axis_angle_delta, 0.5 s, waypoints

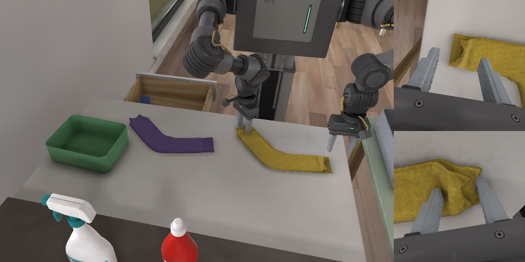R 290 -97 820, 5 4 -100, -79 -60 -6, 45. L 474 219 927, 0 0 -100, 4 -100 0, 51. Base. Camera 1324 -102 1663, -75 -14 -65, -18 98 0

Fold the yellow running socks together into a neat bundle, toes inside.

right position: 1.0 0.8 -0.6; rotation: 0.55 -0.83 0.02 2.7; gripper: 1.0
left position: 0.0 0.0 0.0; gripper: 5.1
base: 0.0 0.0 0.0
